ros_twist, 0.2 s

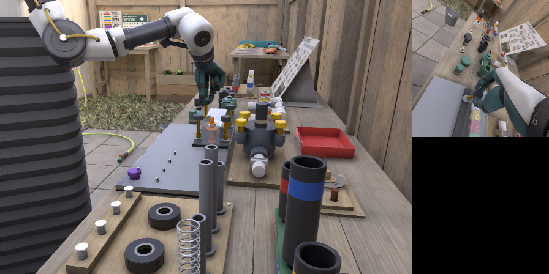R 501 -287 108, 0 0 -100, 70 72 0, 18, tips 15 28 124, 24 61 125, 7 62 125, -10 43 56, -22 42 51. Base. Camera 127 -1180 326, 36 87 -33, 92 -39 0

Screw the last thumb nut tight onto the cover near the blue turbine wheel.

twist: {linear: {x: 0.000, y: -0.005, z: -0.014}, angular: {x: 0.00, y: 0.00, z: 0.00}}
gripper: {position: 0.004}
thumb: {thumb_x: 0.000, thumb_y: 0.000, thumb_z: 0.000}
index: {index_x: 0.000, index_y: 0.000, index_z: 0.000}
middle: {middle_x: 0.000, middle_y: 0.000, middle_z: 0.000}
ring: {ring_x: 0.000, ring_y: 0.000, ring_z: 0.000}
little: {little_x: 0.000, little_y: 0.000, little_z: 0.000}
cmd_vel: {linear: {x: 0.000, y: 0.000}, angular: {z: 0.00}}
